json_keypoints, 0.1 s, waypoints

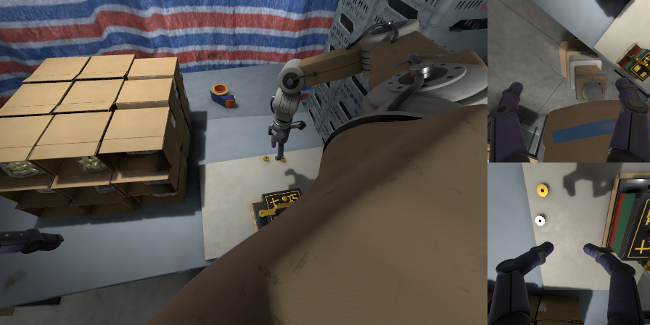R 277 -480 199, 0 1 -100, -76 64 0, 42, tips 0 -29 146, 0 29 147. L 254 128 578, 0 0 -100, 0 -100 0, 126, tips 0 75 146, 0 -74 147. Base. Head -48 56. Camera 62 -55 804, 37 -41 -83, -74 -67 0
{"right": {"points": [277.2, -481.0, 319.4, 301.0, -500.1, 199.3, 253.9, -460.4, 199.4], "thumb": [0.0, -29.4, 145.8], "index": [0.0, 28.8, 146.8]}, "left": {"points": [253.9, 127.6, 697.8, 253.9, 54.6, 577.8, 253.8, 200.7, 577.9], "thumb": [0.0, 74.6, 146.0], "index": [0.0, -74.0, 146.6]}, "base": [0.0, 0.0, 0.000], "head": [-0.839, 0.977]}

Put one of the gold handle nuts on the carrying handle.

{"right": {"points": [318.0, -514.0, 315.1, 341.4, -531.4, 194.8, 292.9, -493.7, 195.6], "thumb": [0.0, -29.2, 145.8], "index": [0.0, 28.9, 146.8]}, "left": {"points": [253.8, 128.3, 698.1, 253.6, 55.2, 578.2, 253.6, 201.3, 578.1]}, "base": [0.4, 0.0, 0.000], "head": [-0.826, 0.974]}
